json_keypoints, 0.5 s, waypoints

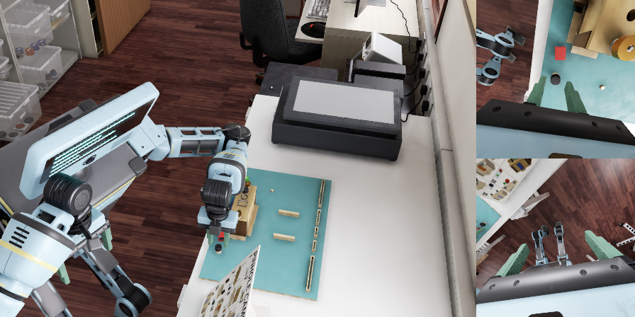R 340 -133 333, 0 0 -100, 0 -100 0, 110. L 379 275 56, 0 0 -100, 90 44 0, 38. Base. Camera 1047 -508 1257, -46 61 -65, 79 62 1
{"right": {"points": [339.6, -133.3, 453.3, 339.7, -68.2, 333.3, 339.7, -198.2, 333.3]}, "left": {"points": [379.3, 274.3, 175.7, 405.1, 287.5, 55.7, 353.2, 262.1, 55.7]}, "base": [0.0, 0.0, 0.000]}

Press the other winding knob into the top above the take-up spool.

{"left": {"points": [378.9, 274.0, 155.0, 404.7, 287.2, 35.0, 352.8, 261.9, 35.0]}, "base": [-0.2, 0.2, 0.000]}
